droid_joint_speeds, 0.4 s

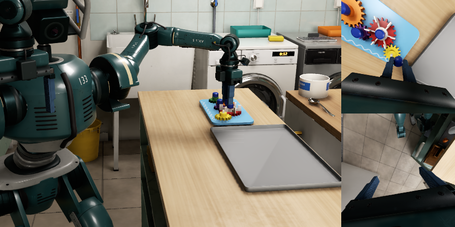R joints 157 45 -121 103 -44 102 -131, 350 -226 294, 0 0 -100, 0 100 0, 110. L joints 60 129 -69 94 -72 86 40, 139 658 91, 1 0 -100, 96 -29 1, 24. Torso joints 264. Base. Camera 1223 -627 603, -70 64 -32, 68 74 0

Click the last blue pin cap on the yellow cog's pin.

[0.00, 0.00, 0.00, 0.00, 0.00, 0.00, 0.00, 0.00, 0.05, 0.09, -0.20, 0.04, -0.01, -0.14, 0.01, 1.00, 0.000, 0.000, 0.000, 0.000]
